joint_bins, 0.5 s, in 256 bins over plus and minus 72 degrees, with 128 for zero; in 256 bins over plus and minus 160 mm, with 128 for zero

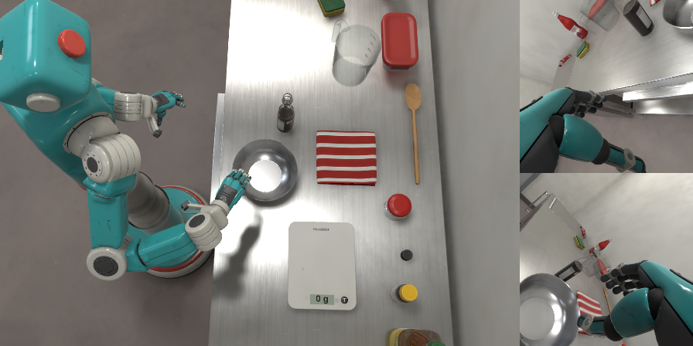R joints -44 20 58 129 97 -60 -52, 192 -294 1108, 44 16 -88, 83 30 47, 40, tips 10 6 82, 14 56 83, 3 56 83, -8 56 80, -18 59 72. L joints 12 3 -67 128 -25 -113 56, 205 -39 1055, 0 0 -100, -100 0 0, 63, tips 10 8 81, 14 -69 82, 3 -70 83, -8 -70 80, -19 -69 68. Torso joints 550. Camera 35 -562 2162, 20 22 -95, 73 -68 -1

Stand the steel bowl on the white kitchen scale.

129 127 129 128 129 127 127 159 128 128 128 128 128 128 128 128 128 128 128 128 128 128 128 129 128 127 129 127 127 128 255 128 128 128 128 128 128 128 128 128 128 128 128 128 128 128 91
